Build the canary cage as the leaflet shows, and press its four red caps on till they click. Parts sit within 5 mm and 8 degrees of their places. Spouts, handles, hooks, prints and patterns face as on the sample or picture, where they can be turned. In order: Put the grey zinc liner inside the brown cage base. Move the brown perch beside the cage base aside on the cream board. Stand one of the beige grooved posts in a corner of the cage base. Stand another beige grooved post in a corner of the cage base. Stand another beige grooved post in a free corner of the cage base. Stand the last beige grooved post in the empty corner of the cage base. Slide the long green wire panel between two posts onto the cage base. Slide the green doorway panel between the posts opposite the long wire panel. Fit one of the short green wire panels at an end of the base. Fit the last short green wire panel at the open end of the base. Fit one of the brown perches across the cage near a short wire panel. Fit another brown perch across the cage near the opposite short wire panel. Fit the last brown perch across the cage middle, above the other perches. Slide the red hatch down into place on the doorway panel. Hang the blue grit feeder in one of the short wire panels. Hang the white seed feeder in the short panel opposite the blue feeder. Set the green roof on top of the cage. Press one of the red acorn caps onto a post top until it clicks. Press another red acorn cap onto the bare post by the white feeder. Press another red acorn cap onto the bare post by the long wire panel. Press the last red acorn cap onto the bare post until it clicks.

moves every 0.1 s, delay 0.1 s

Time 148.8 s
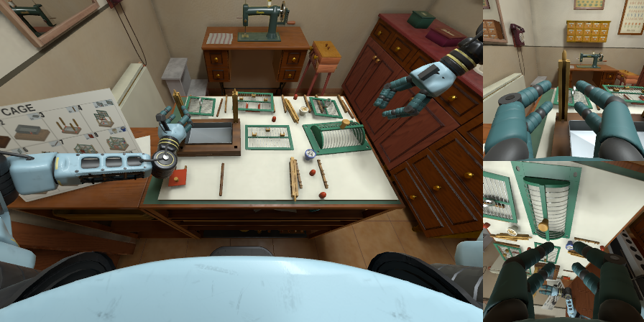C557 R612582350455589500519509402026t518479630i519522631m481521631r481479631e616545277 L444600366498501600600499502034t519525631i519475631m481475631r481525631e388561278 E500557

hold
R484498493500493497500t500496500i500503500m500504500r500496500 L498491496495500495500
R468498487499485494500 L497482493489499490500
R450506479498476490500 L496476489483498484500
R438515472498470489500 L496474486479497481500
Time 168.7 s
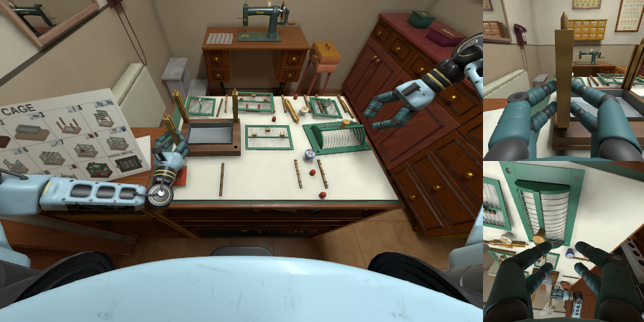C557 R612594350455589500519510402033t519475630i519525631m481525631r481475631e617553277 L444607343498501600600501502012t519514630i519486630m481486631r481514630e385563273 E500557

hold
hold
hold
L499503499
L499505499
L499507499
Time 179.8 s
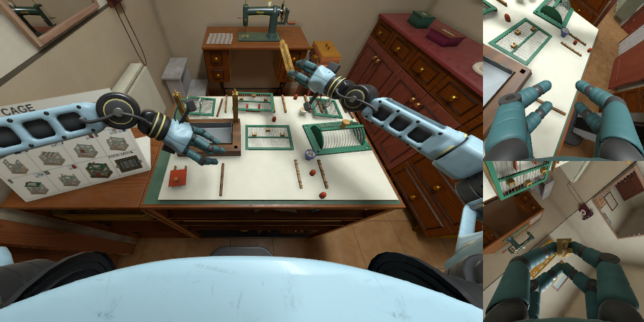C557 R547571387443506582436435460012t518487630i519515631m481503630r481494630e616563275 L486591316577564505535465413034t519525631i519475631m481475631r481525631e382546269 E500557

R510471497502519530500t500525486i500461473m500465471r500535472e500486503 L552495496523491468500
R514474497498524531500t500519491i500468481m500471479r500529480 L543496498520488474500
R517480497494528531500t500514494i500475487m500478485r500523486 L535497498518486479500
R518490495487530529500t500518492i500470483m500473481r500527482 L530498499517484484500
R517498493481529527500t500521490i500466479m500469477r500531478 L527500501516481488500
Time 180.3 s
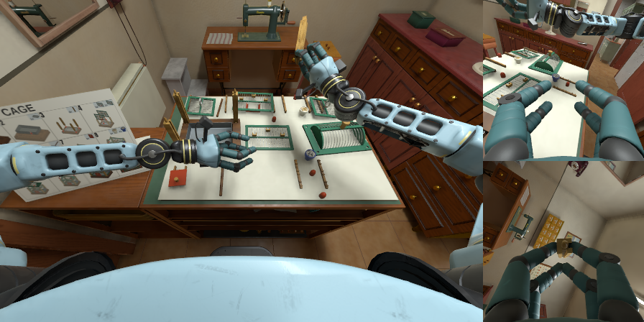C557 R551559386468485593459414471012t518486630i519515631m481503630r481494630e617556276 L506588316594523526531479407034t519525631i519475631m481475631r481525631e386555276 E500557

R514507490475527524500t500524487i500462474m500466472r500534473 L526503503516478492500
R510513487471524521500t500527485i500459470m500463468r500537469 L524506505516475495500
R505517484468519517500t500530482i500456465m500460462r500540464 L522507506514477498500
R500520481465515515500 L519508507510480500500
R494521478463509513500 L515505506507485501500
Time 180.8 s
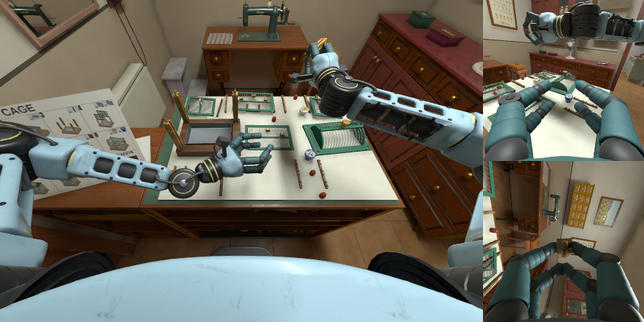C557 R558562383505511599486402512012t518486630i519515630m481503630r481494630e614553280 L517589318584503554554493416034t519525631i519475631m481475631r481525631e400558291 E500557

R490522475461505512500m500461463 L511503504505489501500
R485521471460499511500e493482507 L507502502
R481520467459495510500e494482506 L504501501502496501500
R478518464458490510500
R476515461458486510500
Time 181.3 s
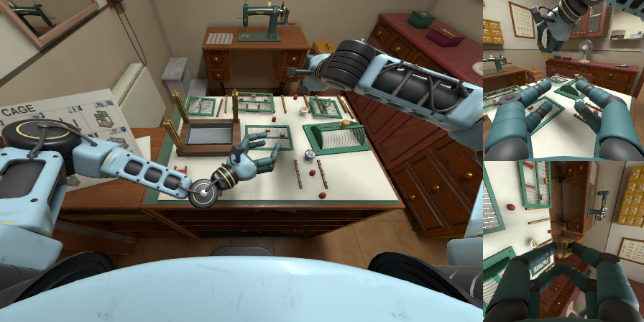C557 R555572373506560580502420560012t518487630i519515630m481503630r481494630e612547283 L521591321575500566566500425034t519525631i519475631m481475631r481525631e409563296 E500557

R475511460460481511500
R474507458462478512500
R474503457464475513500
R474500457466472513500
R476496457468470514500
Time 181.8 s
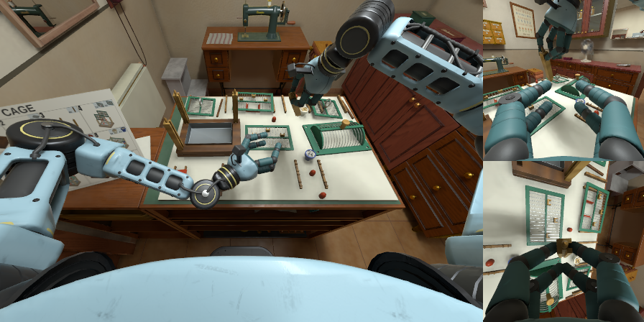C557 R545578357481592536491462592012t518487630i519515630m481503630r481494630e609545285 L521591321575500566566500425034t519525631i519475631m481475631r481525631e410563297 E500557

R478493458470468515500
R481490459473468515500e487503511
R484489462476469515500t501529483e486503512
R488490469482474513500e488503510
R492491477486480511500
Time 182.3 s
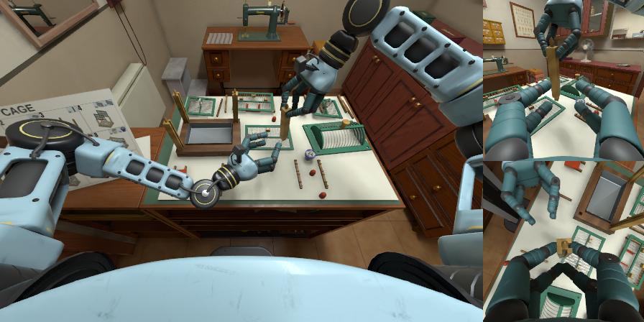C557 R536576339460590485455494589012t518487630i519515630m481503630r481494630e605546289 L521590321575500566566500425034t519525631i519475631m481475631r481525631e410562297 E500557

R495494485491486508500
R497496490494491505500t499526486i500459470m500463468r500537470
R498497494497495503500t499521490i500465477m500468476r500532477
R498498496498497502500t500516493i500472484m500475483r500525484
R499499497t500512495i500476487m500480487r500520488
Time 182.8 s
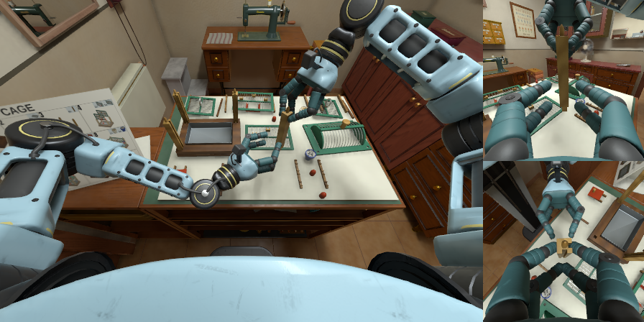C557 R534573332456582465438500578012t518486630i519515630m481503630r481494630e602547291 L521590321575500566566500425034t519525631i519475631m481475631r481525631e410562297 E500557

hold
Rt500513495i500476488
hold
hold
L505499503500500499500
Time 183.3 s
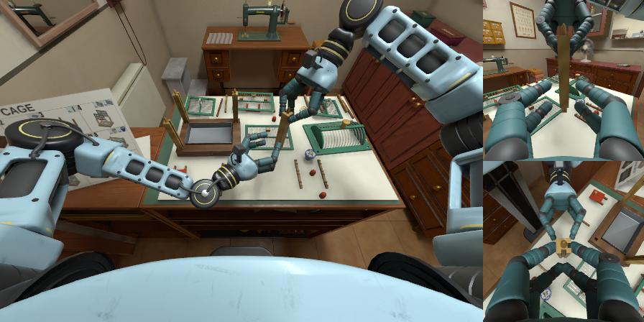C557 R534573332455582463437500578013t519485630i519514630m481504630r481494630e602548292 L521590321575500566566500425034t519525631i519475631m481475631r481525631e410562297 E500557

L511498508499500498500
L516498511499501497500
L517497513
L516498512499500498500
L515498511t500495500i500505500m500505500r500496500
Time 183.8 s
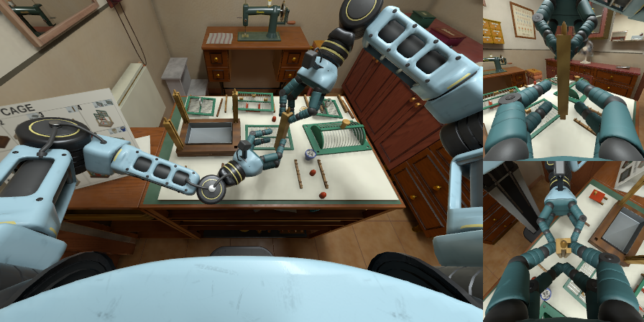C557 R534573332455582464437500578013t519485630i519514630m481504630r481494630e602548292 L525590324575499566566498425034t519525631i519475631m481475631r481525631e414563298 E500557

L511499508
L507499505500500500500t500495500m500505500r500496500
Lt500495500i500505500m500506500r500496500
L501499501t500495500i500505500m500505500r500496500
Lt500495500m500505500r500496500
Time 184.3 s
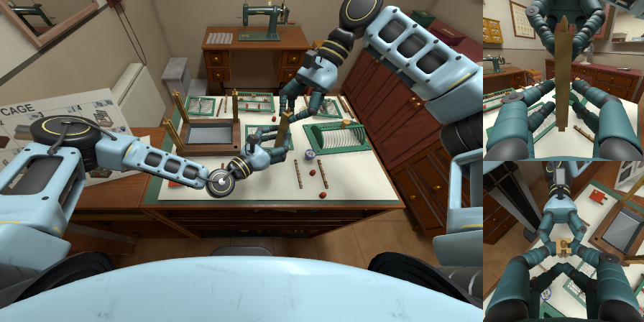C557 R534573332455582464437500578013t519485630i519514630m481504630r481494630e602548292 L530589328575499566566497425023t519519631i519480631m481480631r481521631e417563300 E500557

Lt500495500i500505500m500506500r500496500
Lt499500500i500502500m500501500r500496500
Li500499500r500496501
Lt500500499r500499500
Lt500485494i500520492m500522491r500483493
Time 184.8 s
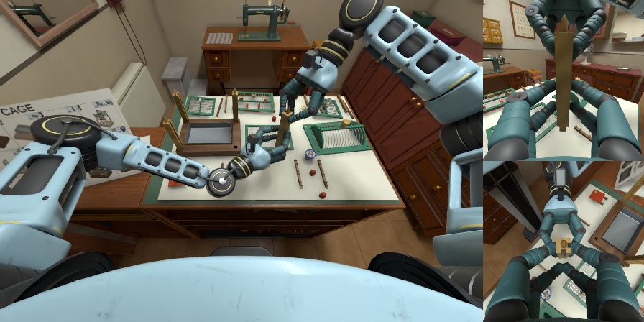C557 R534573332455582463437500578013t519485630i519514630m481504630r481494630e602548292 L530589328575499566566497425018t518517632i519483631m481483632r481516631e418563300 E500557

Lt500474487i500537479m500539477r500467480
Lt500467479i500546465m500547462r500457466
Li500544466m500545464r500458467
Lt500468480
Rt500511496i500482492m500484491r500516492 Lt500469481
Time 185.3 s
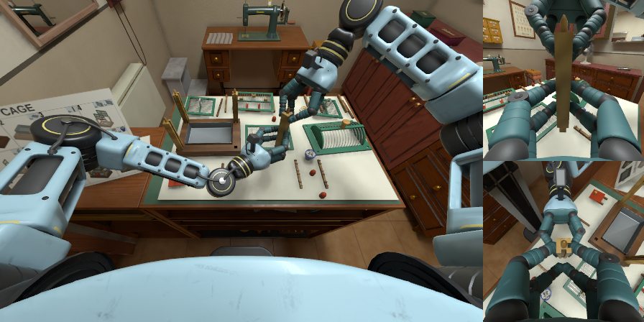C557 R534573332455582464437500578013t519485630i519514630m481504630r481494630e602548292 L530589328575499566566497425012t519514630i519486631m481486631r481514630e418563300 E500557

R500498499t500504499i500494498m500494498r500506498
R501497500t500499500i500501500m500501500r500499500
R502494501t500497500i500503500m500503500r500497500
R504490503t500495500i500504500m500505500r500495500
R508483506t500492500i500507500m500514500r500489500
R512477509t500495500m500514500r500489500
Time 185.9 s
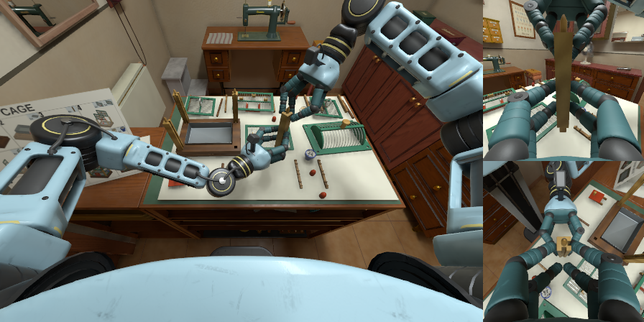C557 R535571333455582464437500578022t519481630i519519631m481508631r481490631e602547292 L530589328575499566566497425012t519514630i519486631m481486631r481514630e418563300 E500557

R515472511t500499500i500502500m500511500
R515471511i500499500r500495500
R511477508
hold
hold
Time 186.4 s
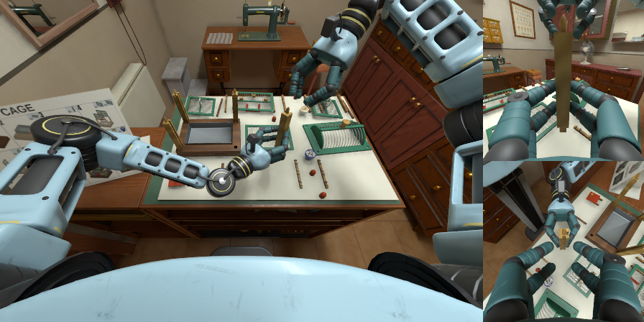C557 R540562337455581464437500578027t519479630i519522631m481521631r481479631e599543293 L530589328575499566566497425012t519514630i519486631m481486631r481514630e418563300 E500557

hold
hold
hold
R506490503499507496500 L494498514499495501500
R515483507498514491500 L487496530499488502500e501492502
R526483512497524486500 L478493547498480503500e502489503
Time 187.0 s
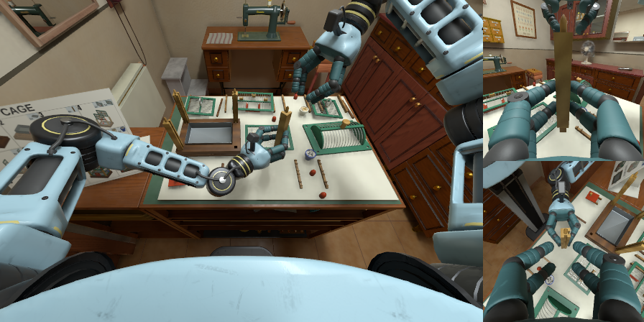C557 R542560338455582465440502580026t519479630i519521631m481521631r481479631e599542293 L529589330574500568568497427012t519514630i519486631m481486631r481514630e418563300 E500557

R535490516496531482500 L469493556497474504500e508480506
R542498517496536480500 L460493556497468506500e510477507
R547504517496538480500 L453495549497463507500e517473509
R550507516497539480500 L450501528497461508500e520482508
R551509514497539481500 L450510507498461508500e528486509
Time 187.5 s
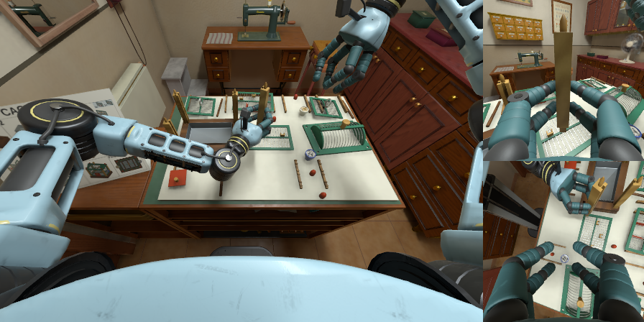C557 R557558345464590477481517597026t519479630i519521631m481521631r481479631e601537291 L515587351543506590590500457012t519514630i519486631m481486631r481514630e420556302 E500557

R553511512498540482500 L455522486499464508500e530501508
R555512510498540482500 L462532473499469508500
R556512508499541483500 L474534474500478506500
R557512505499541484500e514498487 L484531480500486504500
R558513503499541484500e514499485 L491523487
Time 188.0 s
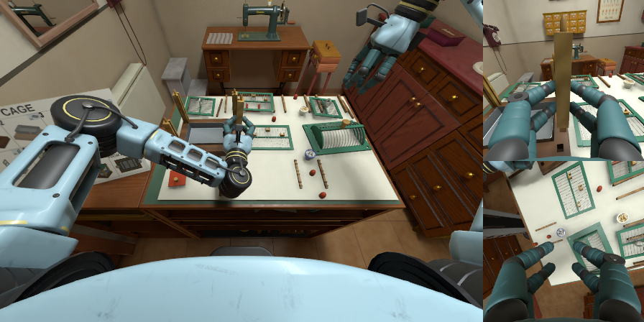C557 R579562350478597490539518590026t519479630i519521631m481521631r481479631e606535286 L499597347503510599600509497012t519514630i519486631m481486631r481514630e430557305 E500557

R559513500500541485500e514498486 L495516492
R559513498500541486500 L497510495
R558512496501539487500 L498506497500499500500
R551511494501535488500 Lt500470482i500543465r500458467
R542510494501528490500
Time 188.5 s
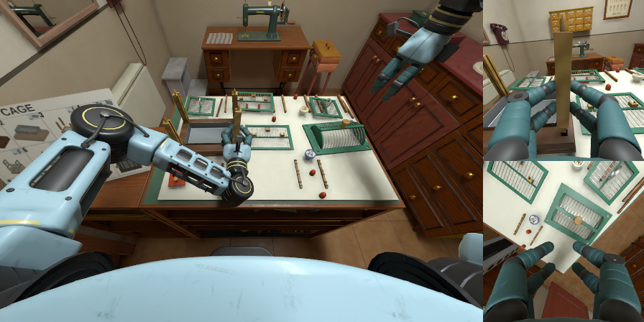C557 R605568350495600498586506551026t519479630i519521631m481521631r481479631e613536278 L498603345498510599599510501012t519514630i519486631m481486631r481514630e433562304 E500557

R526506495501519493500
R513503497
hold
hold
hold
